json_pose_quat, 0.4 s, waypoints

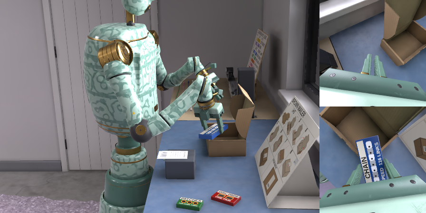R 434 -161 128, 17 29 -94, 94 -33 7, 60. L 418 203 169, 64 -27 -72, -54 -83 -17, 10. Base. Camera 638 -1770 702, -25 93 -28, 97 25 -4
{"right": {"position": [0.434, -0.161, 0.128], "rotation": [0.067, -0.802, -0.573, -0.156], "gripper": 0.060}, "left": {"position": [0.418, 0.203, 0.169], "rotation": [0.029, 0.880, -0.292, 0.374], "gripper": 0.010}, "base": [0.000, 0.000, 0.000]}

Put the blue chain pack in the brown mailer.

{"right": {"position": [0.443, -0.022, 0.117], "rotation": [0.085, -0.641, -0.748, -0.147], "gripper": 0.051}}
